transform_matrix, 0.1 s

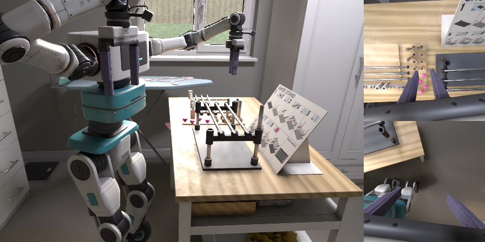R 260 -279 366, 0 0 -100, 0 -100 0, 128. L 463 453 297, 0 0 -100, 50 -87 0, 32. Base. Camera 679 -930 553, -31 88 -36, 94 34 2
right matrix: 1.000 -0.001 0.001 0.260 -0.001 -1.000 0.000 -0.279 0.001 0.000 -1.000 0.366; gripper: 0.128
left matrix: 0.867 0.498 0.001 0.463 0.498 -0.867 -0.002 0.453 0.000 0.002 -1.000 0.297; gripper: 0.032
base: 0.000 0.000 0.000

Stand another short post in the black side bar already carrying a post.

left matrix: 0.884 0.468 0.001 0.466 0.468 -0.884 -0.002 0.458 0.000 0.002 -1.000 0.288
